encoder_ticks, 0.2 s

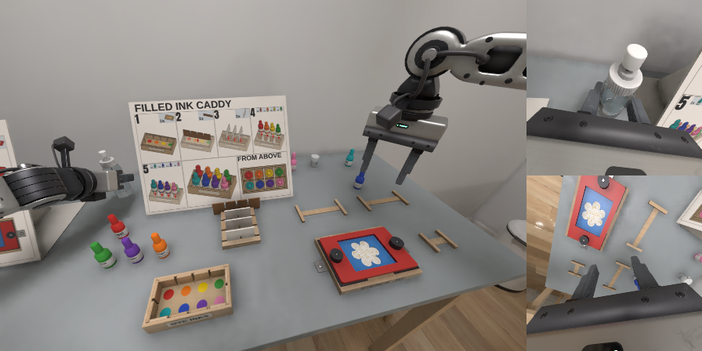R joints 127 57 -115 101 -70 93 85, 430 -290 171, 0 0 -100, 70 71 0, 58. L joints 93 69 -106 103 34 -35 -113, 594 349 81, 85 -2 -52, -2 -100 0, 40. Torso joints 325. Base. Head -6 35. Camera 128 -9 395, 81 -8 -58, -10 -100 0
3493,2693,735,3196,1254,3101,3015,58,3101,2835,839,3223,2430,1649,762,40,325,0,0,2048,1984,2452

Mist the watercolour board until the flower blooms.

3492,2693,735,3196,1253,3101,3015,58,3158,2887,850,3306,2494,1590,709,30,325,0,0,2048,1984,2452
